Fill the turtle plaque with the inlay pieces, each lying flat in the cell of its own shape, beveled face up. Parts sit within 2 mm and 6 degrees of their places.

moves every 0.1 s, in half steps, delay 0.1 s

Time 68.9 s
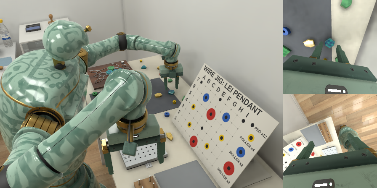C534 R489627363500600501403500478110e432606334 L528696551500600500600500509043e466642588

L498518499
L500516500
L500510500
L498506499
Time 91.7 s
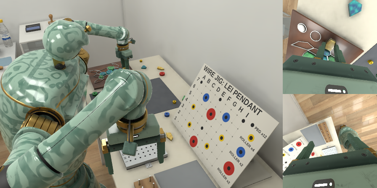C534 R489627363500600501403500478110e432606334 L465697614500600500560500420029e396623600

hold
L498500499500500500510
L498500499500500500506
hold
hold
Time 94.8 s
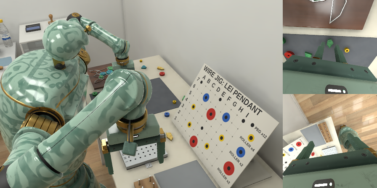C534 R489627363500600501403500478110e432606334 L468696568500600500598500518033e407617601

L502516501
L500514500
L500510500
hold
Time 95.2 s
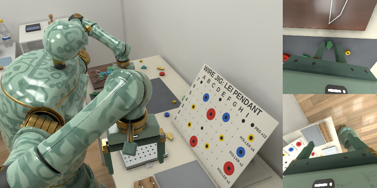C534 R489627363500600501403500478110e432606334 L468700568500600500598500518033e409619602

L500502500
L498500499500500500479
L498500499
hold
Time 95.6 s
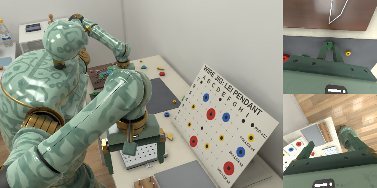C534 R489627363500600501403500478110e432606334 L468700568500600500598500518021e409619602

hold
L500498500
L499488502
L499476502
L498464503500496500500
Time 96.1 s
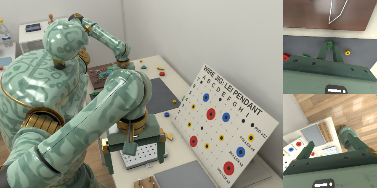C534 R489627363500600501403500478110e432606334 L468699568500600500598500518021e409619601

L496458507500488500500
L495462513500470500500e474482492
L493470524501452498500e472480489
L489482535501432498500e469472485
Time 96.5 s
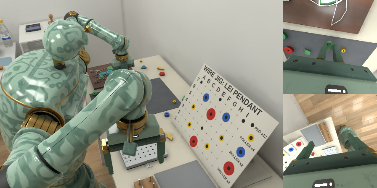C534 R489627363500600501403500478110e432606334 L467691570500600500596499529021e405615600

L488494541501416498500e472468484
L487500548502410497500e476468482
L486500549504406498500e480468482
L484498548503404499500e487468483
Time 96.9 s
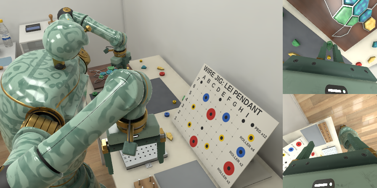C534 R489627363500600501403500478110e432606334 L464689580502600503556496583021e399608596

L484500548503406499500e493468484
L484500548504406500500e501470487
L482500547504404500500e505470487
L482500547503404502500e511470488
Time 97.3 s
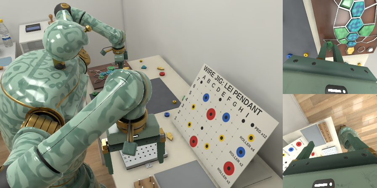C534 R489627363500600501403500478110e432606334 L461689591499600507486493599021e397602593

L482500547503406502500e516472488
L483500546502406504500e519474490
L482498547502404504500e524474491
L482498547502404504500e527478492
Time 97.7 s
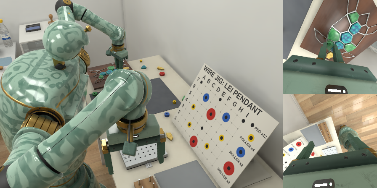C534 R489627363500600501403500478110e432606334 L457689601492599506424490564021e400595590

L481500545502406505500e528482495
L482502543502406505500e530486496
L485504542500408504500e529490498
L487504539500420504500e524496502
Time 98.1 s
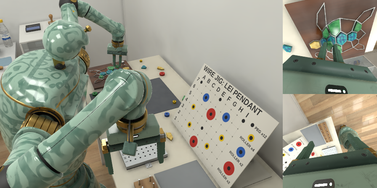C534 R489627363500600501403500478110e432606334 L453689611486599500401486497021e406591589

L489506531500436504500
L491508520499456502500
L495508513500472500500
L497506505
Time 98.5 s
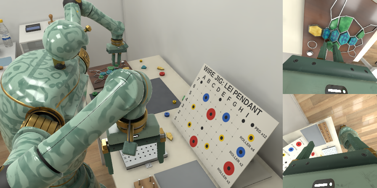C534 R489627363500600501403500478110e432606334 L451691617486599493412484456021e411591590

L499504502500496500500
hold
hold
L498500499
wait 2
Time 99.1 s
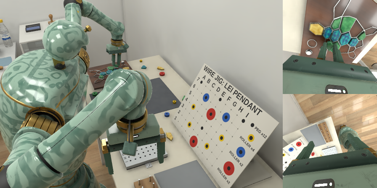C534 R489627363500600501403500478110e432606334 L451692617486599492414484452021e412592590

hold
L502502501500502500500
L502508501
L502512501500502500500
L502512501
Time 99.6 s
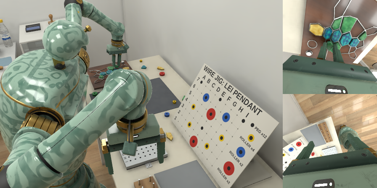C534 R489627363500600501403500478110e432606334 L451693617486599492413484453021e412592591

L502512501
L500510500
L497508501
L498504499
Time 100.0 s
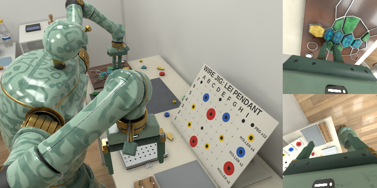C534 R489627363500600501403500478110e432606334 L452696618486599493413484453021e413594592

L500502500
hold
hold
hold
hold
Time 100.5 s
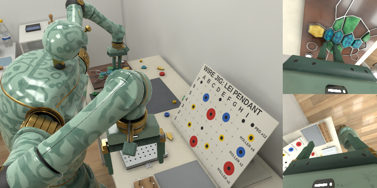C534 R489627363500600501403500478110e432606334 L452696618486599493413484453021e413594592

hold
L500502500
hold
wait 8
L500504500500500500510
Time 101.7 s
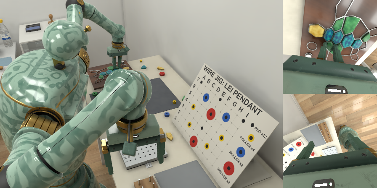C534 R489627363500600501403500478110e432606334 L452696618486599493413484453021e413594592

L500504500500500500506
hold
L499502502
L499500502
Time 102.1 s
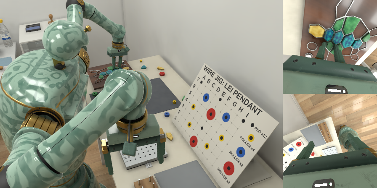C534 R489627363500600501403500478110e432606334 L452696618485599492413484453027e414594592

L499494502
L500486500501502498500
L501476494501506498500
L504470484500516500539
L512474467501532498500
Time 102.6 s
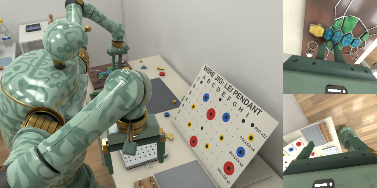C534 R489627363500600501403500478110e432606334 L452694618486599493413484454027e412593591

L520480449500548496500
L529488429500568496500
L535496414500580496500e495502502
L539500407500588496500e498512508
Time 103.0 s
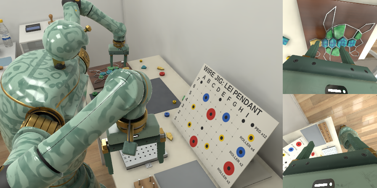C534 R489627363500600501403500478110e432606334 L456689607486599499402486489066e410589588

L539500407498590495500e505518512
L538498404496590495500e512524516
L539498403496588495500e519532523
L539500403496588495500e533540528
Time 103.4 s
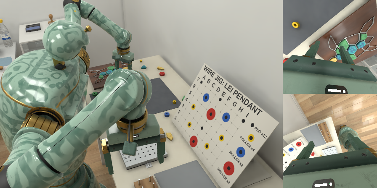C534 R489627363500600501403500478110e432606334 L465689586491599506416489554066e411593591

L539500403496590495500e542550531
L539500403495590497500e555564533
L536500408494586499500e564576529
L532500419496574500500
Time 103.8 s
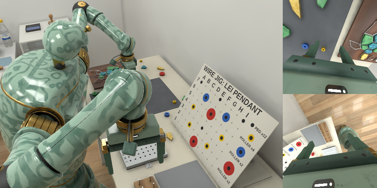C534 R489627363500600501403500478110e432606334 L475689564498600507470493595066e421604597

L527500432497562498500e563540506
L526500434496562500500e574484480
L530502423495572502500
L533508410495578502500
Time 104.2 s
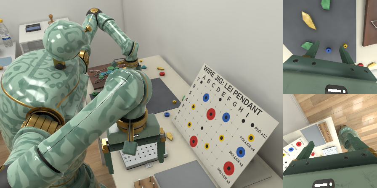C534 R489627363500600501403500478110e432606334 L481689548501600505522495597066e437610598

L530514416495572502500
L524516433495560502500
L517516454495542502500
L510514474496524500500
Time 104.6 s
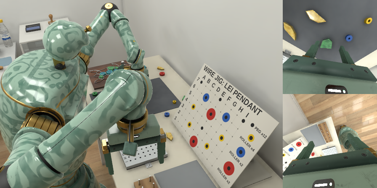C534 R489627363500600501403500478110e432606334 L487691532500600502566498575066e457603586

L504512489
L502508497498502499500
L500504500
hold
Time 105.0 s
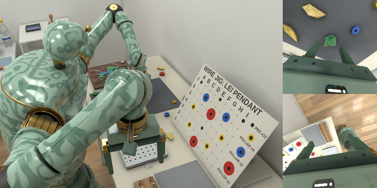C534 R489627363500600501403500478110e432606334 L490695527500600500577500564066e461604584

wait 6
L500498500
hold
L497498501
L497498501
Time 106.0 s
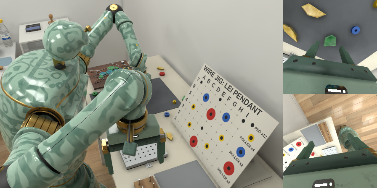C534 R489627363500600501403500478110e432606334 L490695527500600500577500564066e461604584

L500498500500500500491
L500502500
L503508499
L503514499500502500500e510512499
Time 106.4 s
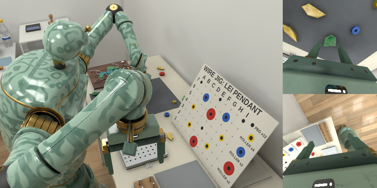C534 R489627363500600501403500478110e432606334 L490695527500600500577500564057e461604584

L503518499e511518501
L502518501e509514500
L500514500
L498510499
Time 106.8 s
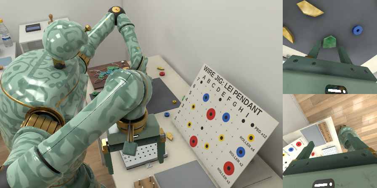C534 R489627363500600501403500478110e432606334 L491699527500600500578500563057e464606584

L500508500
hold
L497500501500500500479
L497500501
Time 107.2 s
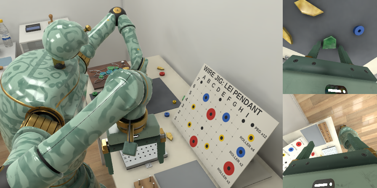C534 R489627363500600501403500478110e432606334 L491700527500600500578500563057e465607583

hold
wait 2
L500492500
L500482500
L498470503500498500500
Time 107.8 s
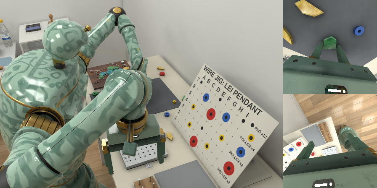C534 R489627363500600501403500478110e432606334 L490700527500600500577500563044e464607583

L492458509500492500500
L484456528500476500500
L475464548499458502500
L466478564499446502500e415526553
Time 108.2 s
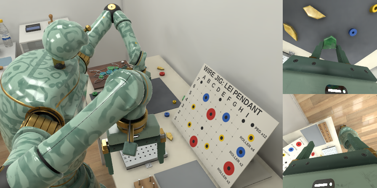C534 R489627363500600501403500478110e432606334 L489693529500600500574500567044e457604587

L462490571501438503500e407550558
L460496574501436503500e398596562
L465498561501446503500e410646553
L478500536501466503500e451656525
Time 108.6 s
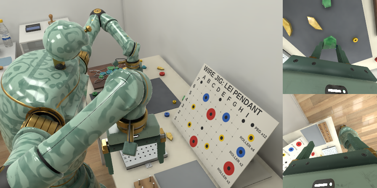C534 R489627363500600501403500478110e432606334 L481688545500600498535502594044e435617600

L487502523502480501500e477618503
L488502525502480501500e471578498
L483500530502476501500
L484500528502476501500
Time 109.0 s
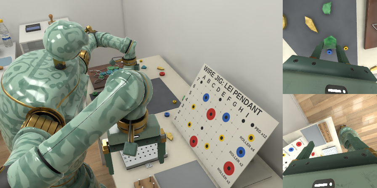C534 R489627362500600501403500478110e432606334 L477689551500600497515503599044e426645603

L485500526502478501500
L486500524500478500500
L484500523500478500500
L477500537500468500500
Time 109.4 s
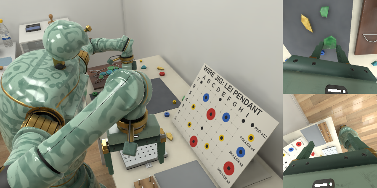C534 R489627363500600501403500478110e432606334 L474689556500600496498504600044e419654602

L458500570499438502500
L437500598497410501500
L429498609498400499500
L427498608500400500500
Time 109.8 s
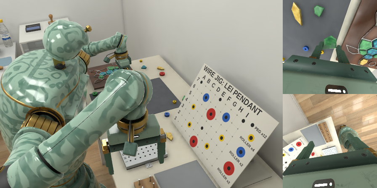C534 R489627363500600501403500478110e432606334 L465689570503600495456506590044e401662597

L425500607500400500500e405504453
L425500604500402500500e417506453
L421502602498402499500e432502454
L423502599501406498500e447500460
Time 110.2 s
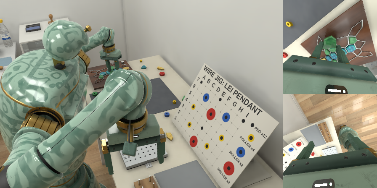C534 R489627363500600501403500478110e432606334 L451689590507600497410507544044e380664587

L431504585501418498500e463506468
L446506566501436498500
L465508545503458499500
L478508527502476501500
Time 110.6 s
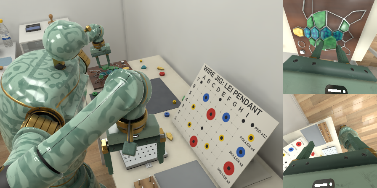C534 R489627363500600501403500478110e432606334 L434690611509600501403509476044e371665579

L491504511500488500500
L498502503
hold
hold
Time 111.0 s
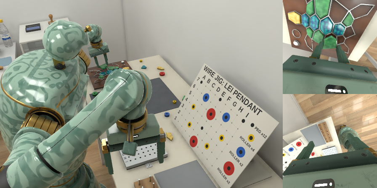C534 R489627363500600501403500478110e432606334 L431691614508600503407509465044e370665578

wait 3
L500504500
L501510498500502500500
L501514498e498502496
L500516500e498500496
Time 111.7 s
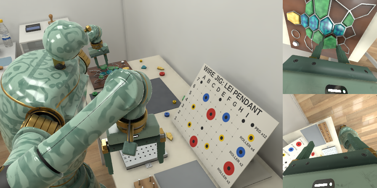C534 R489627363500600501403500478110e432606334 L431692614508600503407509466044e370666578

L500514500
L500512500
L500510500
L498506499
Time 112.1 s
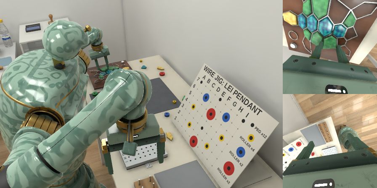C534 R489627363500600501403500478110e432606334 L431696614508600503406509466044e370668577

L497502501
hold
L500500500
hold
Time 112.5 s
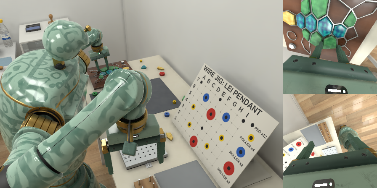C534 R489627363500600501403500478110e432606334 L431697614508600503406509466044e370668576

L500500500500500500510
L500498500500500500506
hold
hold
hold
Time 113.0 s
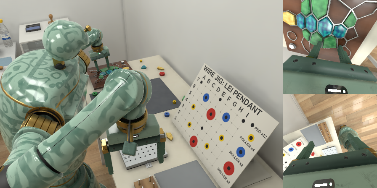C534 R489627363500600501403500478110e432606334 L431697614508600503406509466054e370668577

L500492500
L500484500
L503476495500504500500
L510470490500510500512
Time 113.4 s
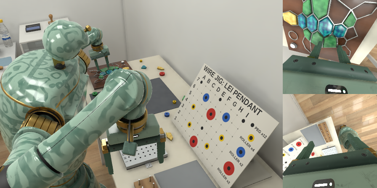C534 R489627363500600501403500478110e432606334 L432696614508600503406509466050e370667577

L529472477500520500500e509476521
L549478463499532502500e524484530
L569488447499546502500e540486539
L587496437501556503500e557494546
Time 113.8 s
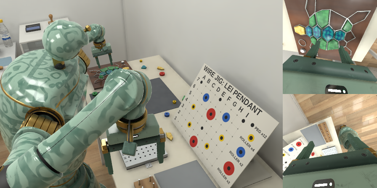C534 R488627363500600501403500478110e432606334 L438689609508600502402508480062e372662582

L593500429501562503500
L596498428499566502500
L596498428500566500500e592486548
L599498427500566500500e606482544
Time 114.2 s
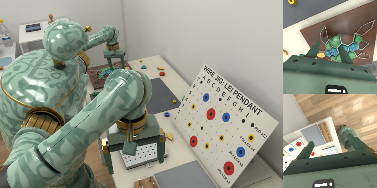C534 R489627363500600501403500478110e432606334 L458689595506600499404506526062e387659593

L599498427500564500500e612472538
L597498426500564500500
L596498428500566500500
L598500429500566500500
